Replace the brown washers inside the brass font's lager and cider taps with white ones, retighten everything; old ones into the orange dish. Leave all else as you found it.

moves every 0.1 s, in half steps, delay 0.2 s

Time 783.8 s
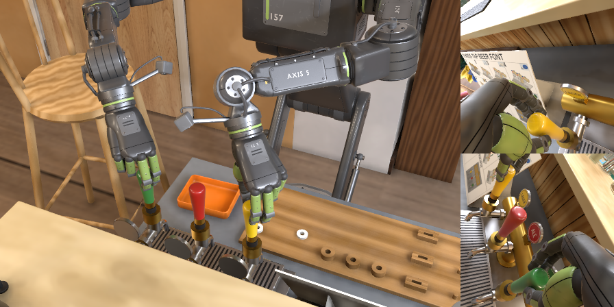C540 R459680453500600500548500412021t516529624i524565625m505566625r490543556l478542551e434633548 L509680429500600500451500587021t515472624i524435625m506437625r490459557l478459551e573628476

Rt500498500i500502500m500502500 Lt501502500i500497500m500498500r500501501
Rt500496500i500504500m500504500 Lt501504500i500496500m500496500
R502498502i500504500m500504500 Lt501504500i500495500m500494500r500500502l501500502
Ri500502500 Li500497500r500502503l501501504
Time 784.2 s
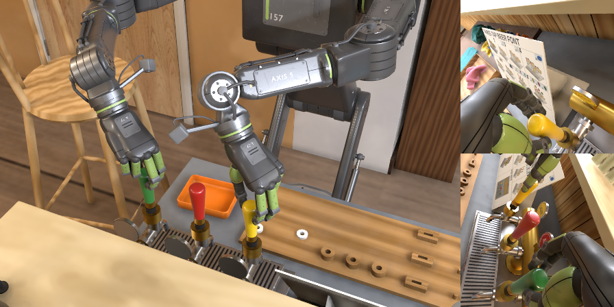C540 R460680453500600500565500424026t516526624i524567625m505568625r490542557l478542551e437636545 L509680429500600500435500576026t514475624i524432625m506435625r490459557l478460552e564629479

Rt500498500i500501500m501500500r500499502l500499503 Lm500497500r500500505l500501503
Ri500501500r500499504 Lr500500504
Rl501498506 L504498502r500500502l500500502
R504498502i499501500m500501500r500499506 L506500502r500500502
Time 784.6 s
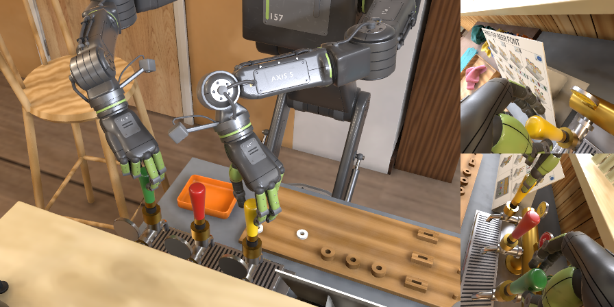C540 R459680453500600500565500424032t515524624i524570625m506571625r490541558l478541553e437636544 L509680429500600500435500576034t515478624i524429625m506429625r490460562l478461555e564629479

Rm500501500l500500503 Lr500500502
Rr500500504l500500502 Lr500500502l501500502
Ri500501500r500500502 Lr500500502
R504496502 Ll500500502
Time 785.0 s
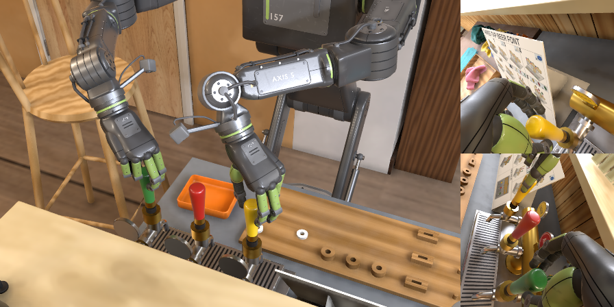C540 R460680453500600500564500424033t515523624i523571625m506571625r490540564l478540558e437636544 L509680429500600500435500576034t515478624i524429625m506429625r490460564l478461557e564629479

R504496502500506500500l501500501 L504498502500508500500l500500501
R502498502500536500500e487482517 L504496502500538500500e535490486
R502498502500566502500 L504496502500566500500
R504496504498578502500 L504496502500576500500
R506496502498578500500 L504498502500578502500e573496482
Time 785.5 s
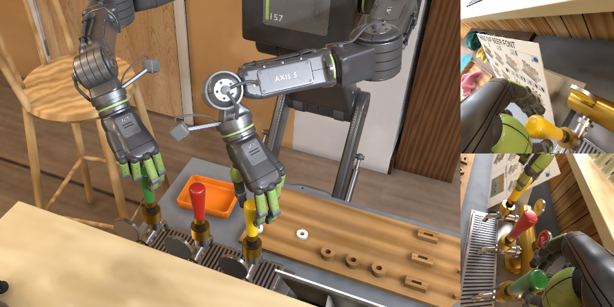C540 R459680453500600501555500417034t515523624i524571625m506572625r490540566l479539559e435635546 L509681429500600500445500584034t515478624i524429625m506429625r490460566l479461559e568628478

R504498500500580498500 L504498502500580502500
R502498500500584500500e519478479 L502498502502582500500
R502500500500588500500 L502500502502584500500
R502498500500588500500 L502498502500586502500e560510497
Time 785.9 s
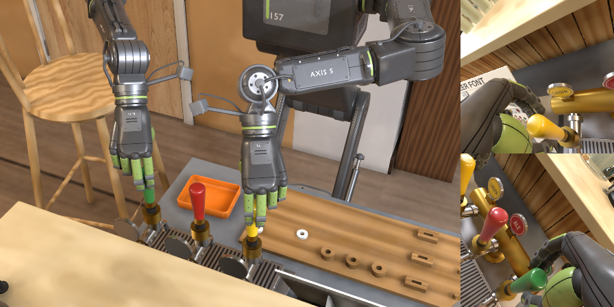C540 R460680453500600500500500400034t515523624i524572625m506572625r490540566l479539559e433626550 L510680430500600500502500600034t515478624i524429625m506429625r490460566l479461559e585627474

R502496502500586500500 L502496502500586502500
R502498502500586500500 L502494502500584502500e530514500
R500498502500584500500 L502498500500580502500
R500498502500580500500e567500445 L500498500500578502500
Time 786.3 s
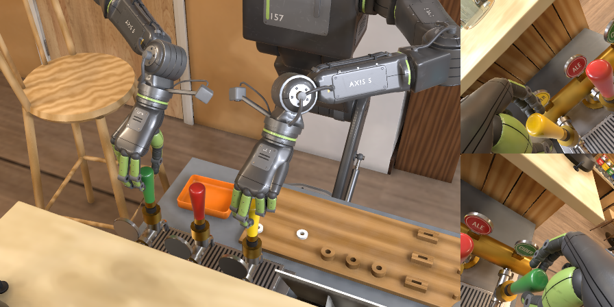C540 R460680453500600500439500421034t515523624i524572625m506572625r490540566l479539559e441623542 L510680430500600500562500579034t515478624i524429625m506429625r490460566l479461559e598629473

R502500502500578500500 L500498502500578500500
R502498504500578500500 L500496504498580500500
R502500506502564500500t500509500i500490500m500490500 L500498504498566502500t500490500i500510500m500510500
R500498504500532500500t500505500i500498500m500498500 L500498504500534500500t501495500i500502500m500503500
